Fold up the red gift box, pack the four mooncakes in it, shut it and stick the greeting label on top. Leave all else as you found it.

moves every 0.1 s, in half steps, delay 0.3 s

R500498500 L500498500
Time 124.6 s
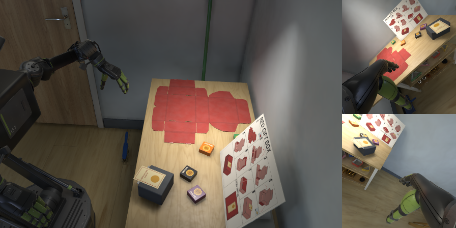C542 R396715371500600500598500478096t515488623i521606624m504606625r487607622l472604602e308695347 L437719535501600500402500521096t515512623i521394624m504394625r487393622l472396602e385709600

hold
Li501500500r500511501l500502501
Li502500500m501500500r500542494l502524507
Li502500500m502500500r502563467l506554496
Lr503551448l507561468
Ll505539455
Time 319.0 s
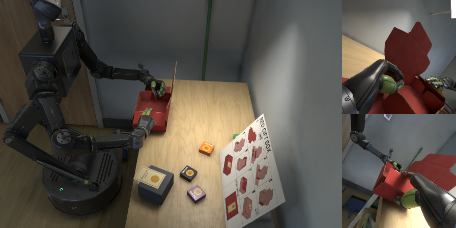C542 R474764517512585551519448583083t515539625i525634607m504639614r490538559l479538555e400720448 L487760578495515401405530509000t518456622i524442625m507440625r490459565l478460559e393765642

Ri500499501
R498498506498500499500t499502498
hold
Rt499502500
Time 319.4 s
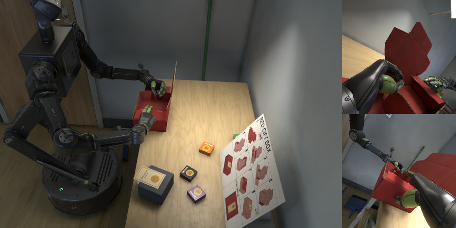C542 R475765521511586549519450584083t515540624i525636605m504639614r490538559l479538555e401720449 L487760578495515401405530509000t518456622i524442625m507440625r490459565l478460559e393765642

Rt499499501i500499501m500497502
Rt493499500i498493506m500487508
R501500502t492499499i498492506
Rt493503499i498489508m499487507
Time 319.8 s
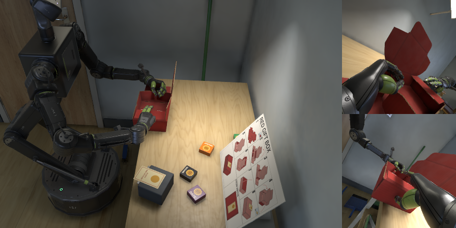C542 R474764521511587549519450585082t514539624i525635606m504639615r490538559l479538555e401720449 L487760578495515401405530509000t518456622i524442625m507440625r490459565l478460559e393765642

Rt501504500i499488508m499486506
Rt510505501i499488507m500486505
R499498502t514505500i499487506m500486504
Rt515505500i499487506m500486504
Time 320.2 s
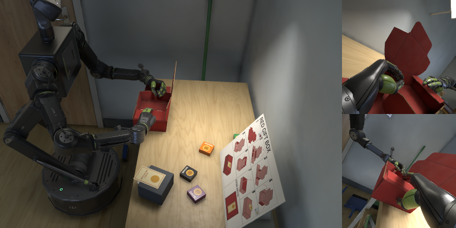C542 R474765521511587549519450585068t506539623i523623615m503622624r490538559l479538555e401720449 L487760578495515401405530509000t518456622i524442625m507440625r490459565l478460559e393765642

Rt513505499i499487505m500486503
Rt509504498i499487504m500485502
Rt501497499i500494501m500486501
Rt495492500i500496501m500489500
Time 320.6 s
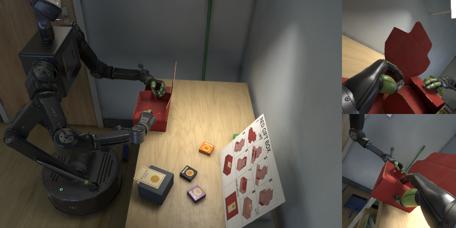C542 R475765521511587549519450585053t519540625i522609623m504607629r490538559l479538555e401720449 L487760578495515401405530509000t518456622i524442625m507441625r490459565l478460559e393765642

Rt492491500i500496500m501494499
Rt492496499i500495501m501498499
Rt494506498i500496500
R501498502493498502500t499508499i500496500
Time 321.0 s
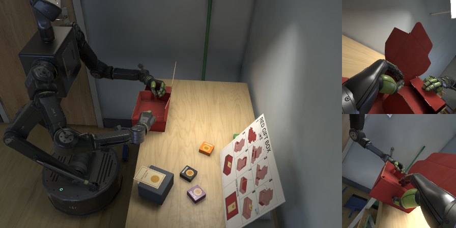C542 R474764521511587549519450584046t520535625i521599625m504593630r490538559l479538555e401720449 L487760577495515401405530509000t518456622i524442625m507441625r490459565l478460559e393765642

R504494507482496503500t502511499m500498500
R509488513474496505500t504517497i500496500
R513486514467496505500t505521494
R513486512463496506500t504521493
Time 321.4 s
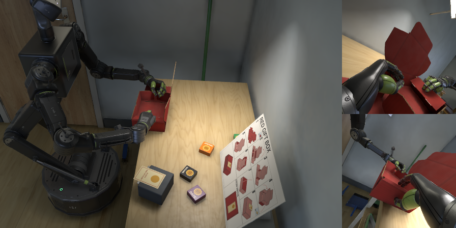C542 R474765521510588546519453586042t514536624i521592626m504593629r490538559l479538555e402719449 L487760577495515401405530509001t518457623i524442625m507441625r490459565l478460559e393765642

R508488515461496506500t502513495
R505492518462496504500t500505498
R503496518462498504500t497495500r499500500
R499498518462498504500
